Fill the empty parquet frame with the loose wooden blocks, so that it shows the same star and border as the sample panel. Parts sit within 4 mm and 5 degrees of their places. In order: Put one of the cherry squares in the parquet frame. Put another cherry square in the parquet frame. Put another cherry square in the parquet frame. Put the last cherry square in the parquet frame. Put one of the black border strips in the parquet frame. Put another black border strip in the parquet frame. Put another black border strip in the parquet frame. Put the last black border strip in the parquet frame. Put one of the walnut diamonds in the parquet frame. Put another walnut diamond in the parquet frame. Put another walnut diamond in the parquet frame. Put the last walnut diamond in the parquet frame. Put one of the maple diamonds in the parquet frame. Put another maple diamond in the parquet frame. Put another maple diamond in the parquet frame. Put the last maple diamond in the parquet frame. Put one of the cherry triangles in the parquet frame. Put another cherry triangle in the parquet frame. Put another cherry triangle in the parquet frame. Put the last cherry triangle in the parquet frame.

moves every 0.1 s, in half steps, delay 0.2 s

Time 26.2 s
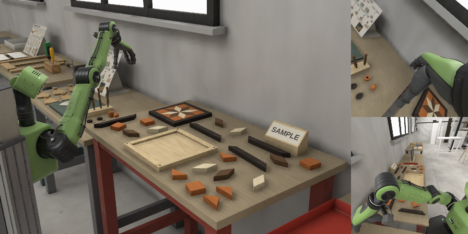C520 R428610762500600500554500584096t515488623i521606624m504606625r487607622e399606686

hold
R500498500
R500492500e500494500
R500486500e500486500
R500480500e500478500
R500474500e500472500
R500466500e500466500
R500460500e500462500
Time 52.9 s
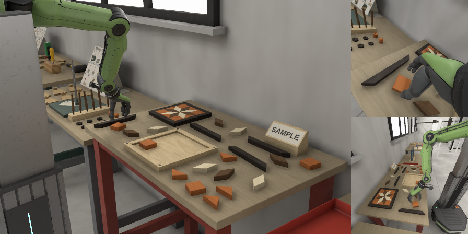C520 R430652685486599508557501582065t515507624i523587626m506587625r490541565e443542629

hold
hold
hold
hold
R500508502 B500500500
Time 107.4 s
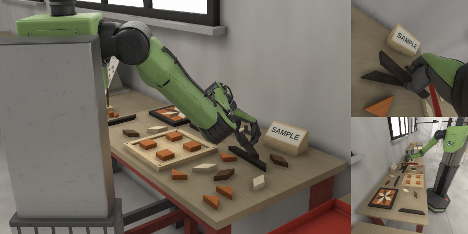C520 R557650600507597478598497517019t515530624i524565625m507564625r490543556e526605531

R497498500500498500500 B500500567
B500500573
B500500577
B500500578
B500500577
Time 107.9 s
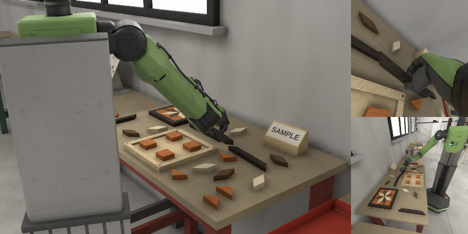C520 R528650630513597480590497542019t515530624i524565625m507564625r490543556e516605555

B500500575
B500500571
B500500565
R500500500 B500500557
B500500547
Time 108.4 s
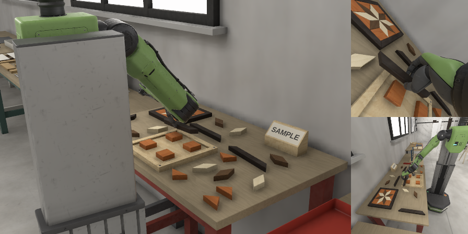C520 R491650653518597485576497565019t515530624i524564625m507564625r490543556e498605577

B500500536
R501500497 B500500524
B500500512
R502500499500502500500 B497500497
B491500479
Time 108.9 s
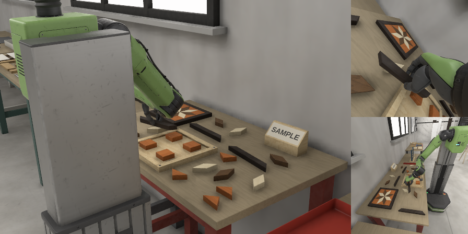C520 R472650659519597487567497574019t515530624i524564625m507564625r490543556e489605585

R503498497 B483501460
B477501447
R506498493 B475501444
B478501452
R496500502 B485501467
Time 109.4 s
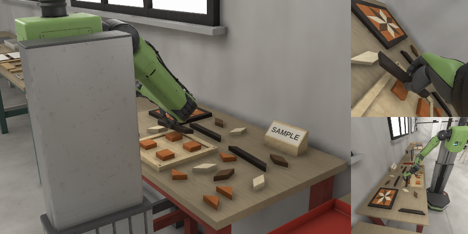C520 R500650643517597484578497563019t515530624i524564625m507564625r490543556e505605568

R494500506 B494500487
R492500507
R496500505
hold
hold
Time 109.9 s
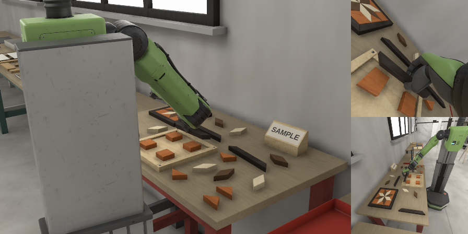C520 R509650636516597483581497558019t515530624i524564625m507564625r490543556e511606560

hold
hold
hold
R498508501
R498516501499498503500
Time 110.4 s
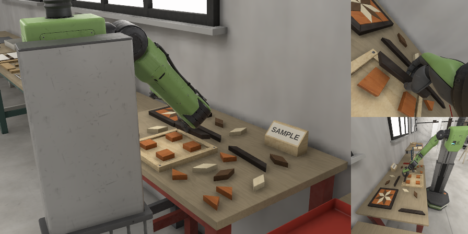C520 R509650636516597483581497558019t515530624i524564625m507564625r490543556e511605560

R497514499t501513496m499493498
hold
hold
R500498500
hold
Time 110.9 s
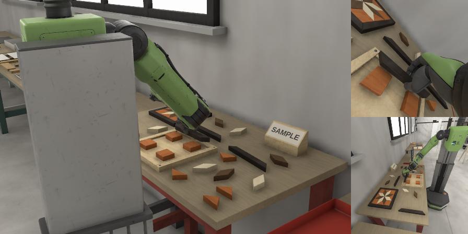C520 R509653636515597483581498559019t515531624i524565625m506564625r490543556e510606560

hold
R500502500
R501506502501502502500
R501510502501504502500
R498510501
R498510501
R500510500501500502500
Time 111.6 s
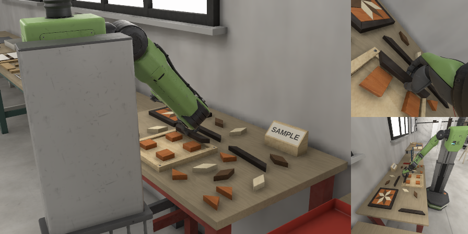C520 R509654636514598483582498558019t515531624i524565625m506564625r490543556e510607560

R500512500
R499512498
R499510498498500501500
R500508500
hold
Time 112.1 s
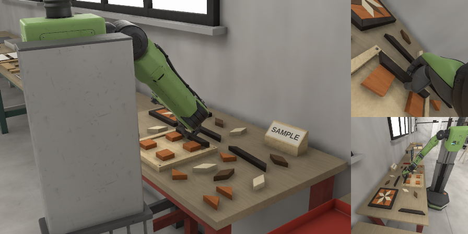C520 R509658636513598483582500558019t515531624i524565625m506564625r490543556e509607560

hold
Rt501512496
Rt501506499i500497500m500497499
Rt500499500i500501500m500501500
Rt500498500i500502500m500502500
Rt500498500i500503500m500503500
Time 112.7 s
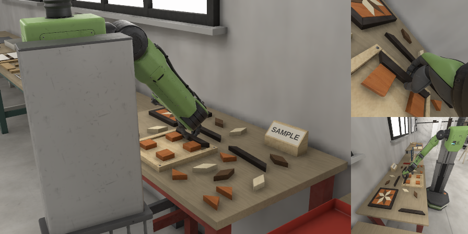C520 R509658636512598483582500558020t515530624i524565626m506565625r490543556e509607560

Rt500497500i500504500m500504500
Rt500494500i500504500m500505500r500499503
Ri500503500r500498506
Ri500502500r500497507
Rr500498506
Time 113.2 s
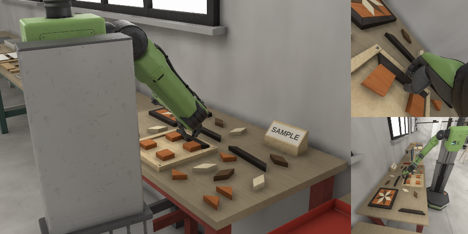C520 R509658636513598483582500558032t515524624i524570625m506571625r490542559e509607560

Rr500499504
hold
hold
R498484501502500499500r500500501
R501466506502500496500t500498500i500502500m500502500
R519456531501502495500
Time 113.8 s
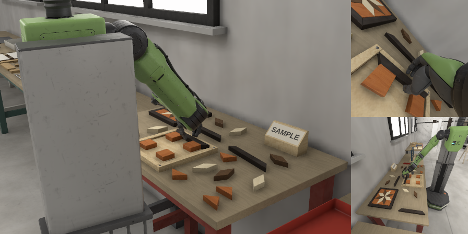C520 R509658636513598483582500558034t515523624i524571625m506571625r490540565e509607560

R534456557502504496500
R548474576504504500500
R558496582507504503500
R561510575508504505500
R558518561510502505500
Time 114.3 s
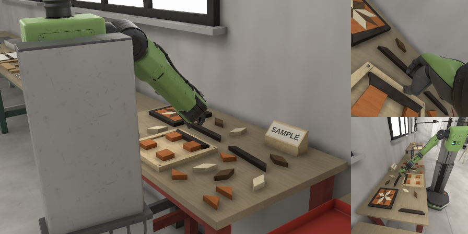C520 R517649649514598485583496555037t515521624i524573625m506573625r490540566e507601571

R541522541508500505500
R522520522505500504500
R510512508
hold
hold
